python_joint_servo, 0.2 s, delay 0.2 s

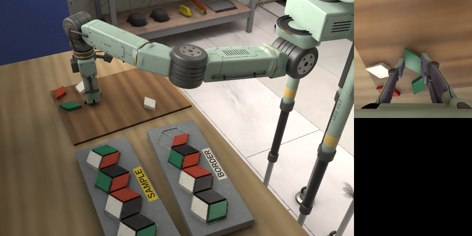R joints -17 98 88 63 84 96 127, 849 -168 37, 0 0 -100, -11 99 0, 37. Torso joints 572. Camera 785 835 712, -17 -76 -63, -97 23 0
arm.servo_j([-0.290, 1.712, 1.528, 1.094, 1.463, 1.673, 2.222])
arm.gripper.move(0.037)
torso.move(0.572)

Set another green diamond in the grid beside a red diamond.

arm.servo_j([-0.322, 1.764, 1.499, 1.124, 1.425, 1.717, 2.071])
arm.gripper.move(0.028)
